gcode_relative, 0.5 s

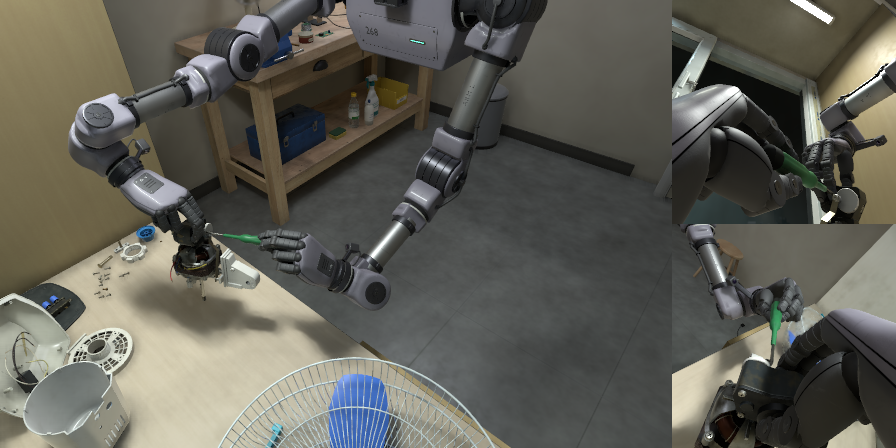R 628 -72 252, -5 19 -98, -32 93 20, 37, tips 16 15 124, 22 66 126, 5 69 125, -12 43 55, -28 40 51. L 547 59 241, 48 -88 3, -28 -19 -94, 4, tips 15 -34 124, 21 -58 125, 5 -48 122, -12 -43 56, -28 -41 50. Base. Camera 889 581 797, -54 -53 -65, -67 74 -4

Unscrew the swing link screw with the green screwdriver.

T1 G91 G1 X0.0 Y0.0 Z0.0 A0.0 B0.0 C0.0 S22.0
T2 G91 G1 X-0.2 Y0.6 Z0.5 A0.0 B0.0 C0.0 S0.0
T2 M100 (thumb) -1.3 8.0 4.5
T2 M100 (index) 0.9 -5.4 4.6
T2 M100 (middle) 0.0 -3.2 1.4
